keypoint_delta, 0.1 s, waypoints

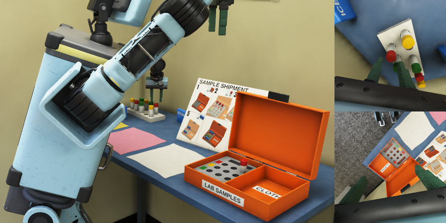R 155 102 1254, 0 100 0, -14 0 99, 110. L -48 532 2029, -2 97 26, -100 -1 -2, 35. Base. Camera 636, 1 28 96, 100 -2 0

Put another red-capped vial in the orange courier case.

R500500500 L500508500 B500500500
